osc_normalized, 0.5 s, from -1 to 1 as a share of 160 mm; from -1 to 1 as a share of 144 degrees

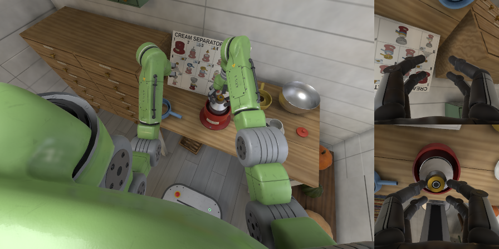R 555 59 176, 0 0 -100, 14 -99 0, 38, tips 18 -27 147, 18 27 147, -18 27 146, -18 -27 146. L 575 355 223, 59 25 -77, -39 92 0, 43, tips 18 29 146, 18 -29 146, -18 -29 147, -18 29 146. Base. Camera 93 27 736, 44 19 -88, 40 -92 0

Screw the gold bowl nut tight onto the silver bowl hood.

[0.000, 0.000, 0.000, 0.000, 0.000, 0.000, 0.80, 0.000, 0.143, -0.054, 0.000, -0.193, -0.085, 0.000, -0.180, -0.074, 0.000, 0.185, -0.074, 0.000, 0.000, 0.000, 0.000, 0.000, 0.000, 0.33, 0.000, 0.000, 0.000, 0.000, 0.000, 0.000, 0.000, 0.000, 0.000, 0.000, 0.000, 0.000, 0.000, 0.000, 0.000]
